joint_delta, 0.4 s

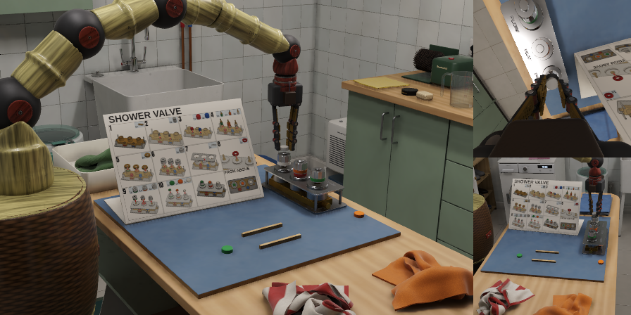R joints -10 49 17 50 0 64 110, 811 132 155, 1 0 -100, -98 18 -1, 26. Torso joints 329. Base. Camera -146 -1507 755, 42 85 -32, 90 -44 1

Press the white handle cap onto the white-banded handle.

R500505502499500493500490 B500500500
